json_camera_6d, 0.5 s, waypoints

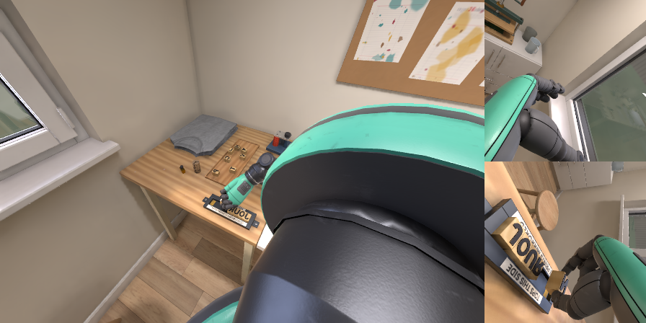R -60 146 644, -58 35 74, -47 60 -65, 14, tips 15 27 124, 15 67 125, 7 45 63, -10 43 56, -22 42 51. L -532 136 -194, -90 -10 43, 36 -72 59, 96, tips 15 12 123, 21 -106 124, 4 -106 125, -13 -107 122, -28 -104 102. Base. Head -52 42. Camera 607, 3 -73 -68
{"right": {"position": [-0.060, 0.146, 0.644], "rotation": [0.672, 0.717, 0.186, -0.466, 0.604, -0.647], "gripper": 0.014, "thumb": [0.015, 0.027, 0.124], "index": [0.015, 0.067, 0.125], "middle": [0.007, 0.045, 0.063], "ring": [-0.010, 0.043, 0.056], "little": [-0.022, 0.042, 0.051]}, "left": {"position": [-0.532, 0.136, -0.194], "rotation": [-0.246, -0.682, -0.688, 0.362, -0.723, 0.588], "gripper": 0.096, "thumb": [0.015, 0.012, 0.123], "index": [0.021, -0.106, 0.124], "middle": [0.004, -0.106, 0.125], "ring": [-0.013, -0.107, 0.122], "little": [-0.028, -0.104, 0.102]}, "base": [0.000, 0.000, 0.000], "head": [-0.915, 0.729]}

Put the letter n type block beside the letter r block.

{"right": {"position": [-0.056, 0.152, 0.642], "rotation": [0.671, 0.719, 0.183, -0.468, 0.602, -0.647], "gripper": 0.000, "thumb": [0.016, 0.038, 0.121], "index": [0.017, 0.056, 0.122], "middle": [0.007, 0.045, 0.062], "ring": [-0.010, 0.043, 0.055], "little": [-0.021, 0.041, 0.051]}, "left": {"position": [-0.532, 0.136, -0.195], "rotation": [-0.245, -0.682, -0.689, 0.363, -0.723, 0.587], "gripper": 0.096, "thumb": [0.015, 0.012, 0.123], "index": [0.021, -0.106, 0.124], "middle": [0.004, -0.106, 0.125], "ring": [-0.013, -0.107, 0.122], "little": [-0.028, -0.104, 0.102]}, "base": [0.000, 0.000, 0.000], "head": [-0.914, 0.729]}
